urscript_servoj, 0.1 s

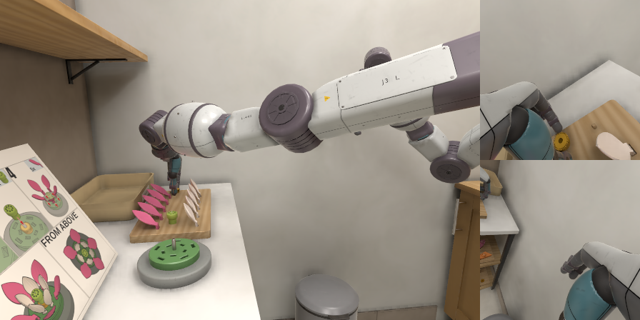R joints 67 19 -24 123 20 -116 34, 684 -113 1022, 0 -1 -100, 100 0 0, 119, tips 21 -14 152, 30 130 154, 6 130 155. L joints 95 21 -23 23 58 -65 -53, 1016 380 840, 0 0 -100, -81 59 0, 20, tips 22 -30 153, 23 -86 154, 8 -55 93. Torso joints 438. Base. Camera 110 858 1151, 74 -64 -21, -66 -75 -2
servoj([1.1617, 0.3329, -0.4268, 2.1470, 0.3523, -2.0215, 0.5917]) # right
rq_move(0) # right
set_thumb([0.021, -0.014, 0.152]) # right
set_index([0.030, 0.130, 0.154]) # right
set_middle([0.006, 0.130, 0.155]) # right
servoj([1.6577, 0.3605, -0.3983, 0.4048, 1.0042, -1.1299, -0.9258]) # left
rq_move(212) # left
set_thumb([0.022, -0.030, 0.153]) # left
set_index([0.023, -0.086, 0.154]) # left
set_middle([0.008, -0.055, 0.093]) # left
set_torso([0.438])
set_base([0.000, 0.000, 0.0000])

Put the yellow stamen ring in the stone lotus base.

servoj([1.1621, 0.3327, -0.4271, 2.1461, 0.3522, -2.0211, 0.5916]) # right
servoj([1.6587, 0.3593, -0.3969, 0.3998, 1.0058, -1.1265, -0.9303]) # left
rq_move(222) # left
set_thumb([0.022, -0.034, 0.153]) # left
set_index([0.023, -0.082, 0.154]) # left
set_middle([0.008, -0.055, 0.094]) # left
